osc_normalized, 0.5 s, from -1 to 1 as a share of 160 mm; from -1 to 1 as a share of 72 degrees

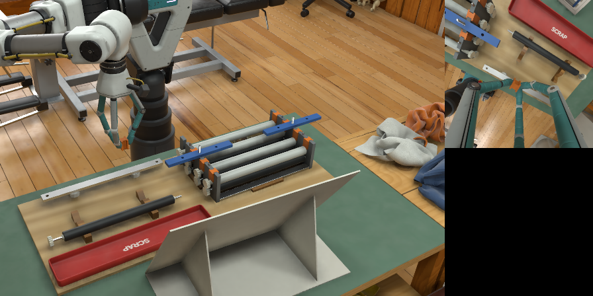R 444 -285 161, 0 0 -100, 0 -100 0, 10, tips 0 -22 200, 4 4 199, -5 4 199. Base. Camera 1524 -677 958, -69 44 -58, 51 86 4

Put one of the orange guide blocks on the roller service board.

[0.026, -0.307, -0.542, 0.001, 0.003, 0.000, 1.00, 0.000, 0.000, 0.000, 0.000, 0.000, 0.000, 0.000, 0.000, 0.000, 0.000, 0.000, 0.000]
